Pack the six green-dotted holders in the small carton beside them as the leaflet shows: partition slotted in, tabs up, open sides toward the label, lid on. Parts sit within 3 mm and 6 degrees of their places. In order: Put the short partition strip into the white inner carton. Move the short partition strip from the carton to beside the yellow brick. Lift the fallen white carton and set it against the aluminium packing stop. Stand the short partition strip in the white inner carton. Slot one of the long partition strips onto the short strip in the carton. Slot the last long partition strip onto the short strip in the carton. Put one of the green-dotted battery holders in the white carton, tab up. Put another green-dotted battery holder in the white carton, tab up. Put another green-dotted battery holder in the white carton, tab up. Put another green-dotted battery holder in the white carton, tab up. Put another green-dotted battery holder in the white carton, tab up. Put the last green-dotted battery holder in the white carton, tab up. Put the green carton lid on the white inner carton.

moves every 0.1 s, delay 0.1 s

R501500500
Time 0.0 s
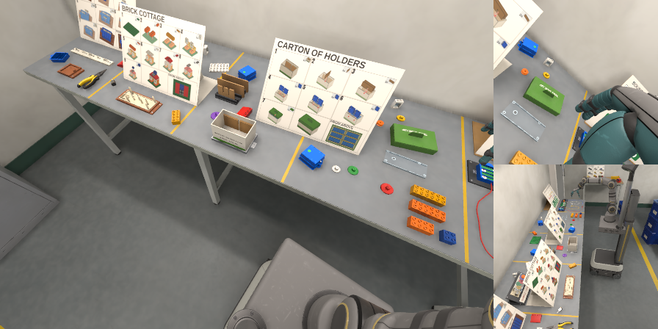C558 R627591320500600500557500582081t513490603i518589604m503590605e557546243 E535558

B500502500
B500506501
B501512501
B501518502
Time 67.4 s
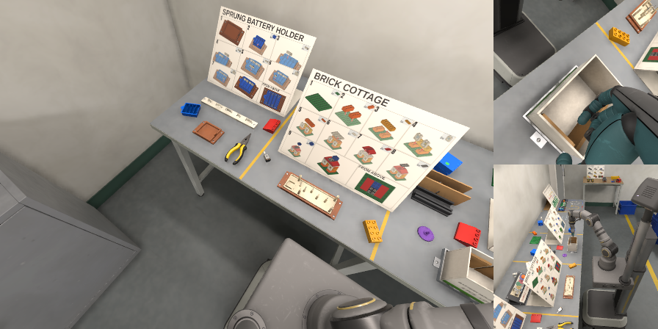C558 R668638250534591477425541551028t514512594i512569596m505537562e598566246 E535558

Rt500479510i500520508
Rt500482504i501513502
Rt499490500i501505499
Rt499496499
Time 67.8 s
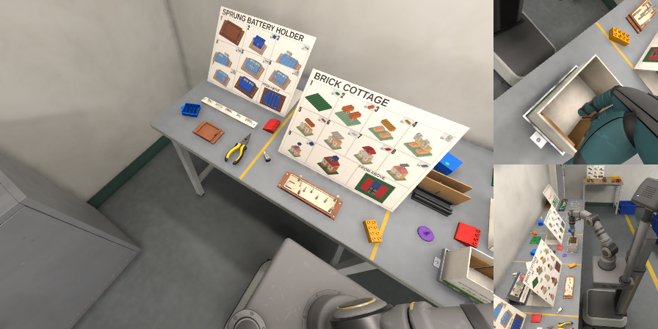C558 R668638250534591477425541551058t514492604i512588604m505537562e598566246 E535558

hold
Rt499502501i500498501
R498502502497500496500t500508501i500492501
R497504504494500491500t500512501i500488500
R495505506492500488500t500512501i500489500
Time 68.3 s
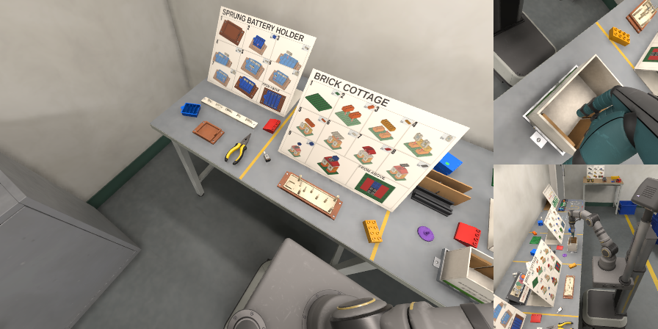C558 R668638250535591476425542551056t513491604i513584605m505537562e597566247 E535558

R495505507491500487500t500509500i500490499
R495506506491500487500t500506499i500489500
R495506506491500487500t500503498i500488500
R495506506491500487500t500507499i500488500
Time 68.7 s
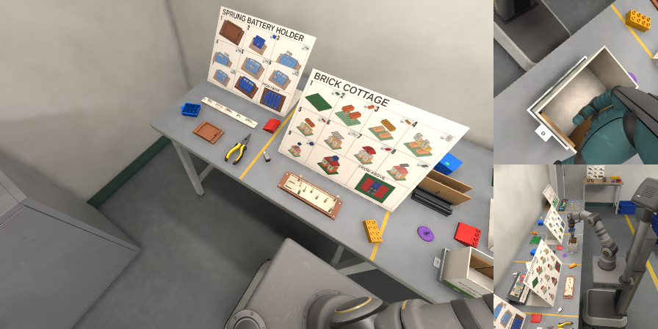C558 R666640252550580466434560545034t513505605i513567605m505537562e589559250 E535558

R495506507491500487500t500510500i500488500
R495507507491500487500t500511500i500495500
R495506506492500488500t500511500i500495500
R497505504494500491500t500511500i500497500
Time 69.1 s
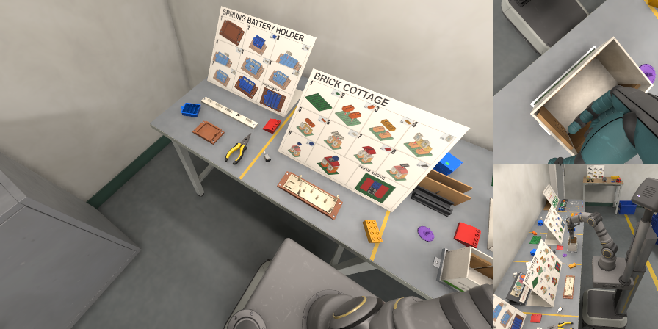C558 R665642254562567458445575537019t513515605i513556605m505537562e583556254 E535558

R498503502t500501500
R499503500t500508498i501488497m500500499
R500503500t500503500i500499500m500500501
Rt500506499i501496499m500500499
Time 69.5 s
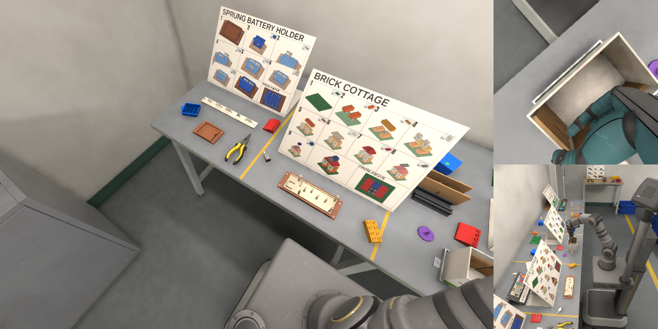C558 R664643254566561456450579534008t513523604i513549604m505537562e582556254 E535558

R500502500t501513496i502490496m500500498
R500502500t499501501i499503501m499500500
R500503500t500505499i500497499m500500499
Rt499494502i498509503m500500502
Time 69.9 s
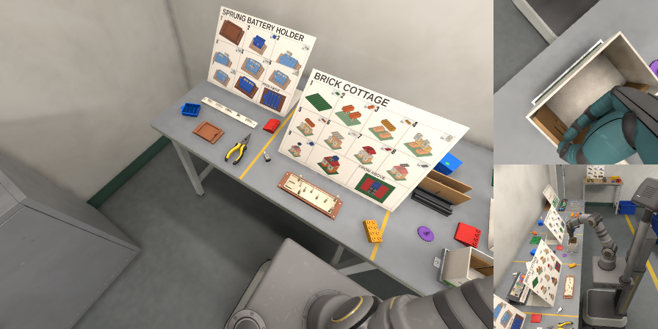C558 R664644254565561456449579534000t513531602i515544603m505537561e582556255 E535558

R501502500
R501502500t500496501m500500501
R500502500
hold
